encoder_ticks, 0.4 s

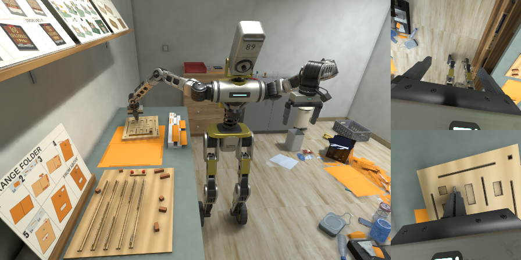R joints 70 133 -146 60 -59 42 89, -297 -664 892, -39 -4 -92, -11 99 0, 3. L joints 131 30 -110 81 -56 97 -133, 464 156 1226, 0 0 -100, 0 -100 0, 110. Torso joints 465. Base. Camera 1208 -337 1603, -87 7 -48, 8 100 2
2848,3560,385,2736,1380,2523,3066,3,3533,2384,792,2968,1409,3153,537,110,465,0,0,2048

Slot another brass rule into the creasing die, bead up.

2859,3540,381,2765,1234,2521,3213,0,3533,2384,792,2969,1409,3153,537,110,465,0,0,2048
